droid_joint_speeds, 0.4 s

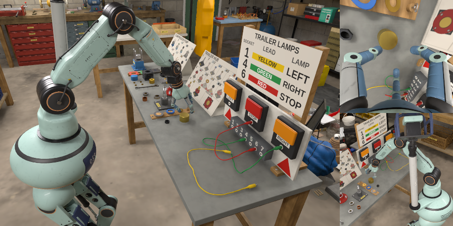R joints -33 35 101 -24 18 55, 501 319 910, 35 15 -93, 94 -4 34, 70, tips 0 -43 147, 37 21 146, -37 22 146. Torso joints 288. Base. Camera 430 -835 1545, -2 87 -50, 100 2 1

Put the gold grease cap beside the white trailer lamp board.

[-0.14, 0.20, -0.27, 0.02, 0.38, -0.13, 0.51, 0.000, 0.000, 0.000, 0.000, 0.000, 0.000, 0.000, 0.000, 0.000, 0.000, 0.000, 0.000, 0.000]
